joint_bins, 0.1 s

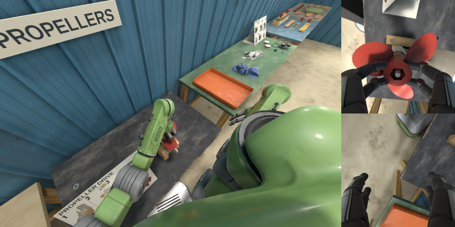R joints 66 -18 81 55 105 165 -9, 247 -565 337, 0 0 -100, 67 74 0, 126, tips 18 -74 147, 18 74 147, -18 74 147, -18 -74 147. L joints -45 4 51 56 122 146 13, 413 -136 273, 0 0 -100, 90 44 0, 32, tips 19 23 131, 18 -25 131, -18 -25 131, -18 24 130. Torso joints 813. Base. Camera 100 -32 931, 54 -24 -81, -40 -92 0

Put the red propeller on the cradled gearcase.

128 128 128 128 128 128 128 255 128 128 128 128 128 128 128 128 128 128 128 128 128 129 126 128 130 126 129 35 128 128 128 128 128 128 128 128 128 128 128 128 128 128 128 128
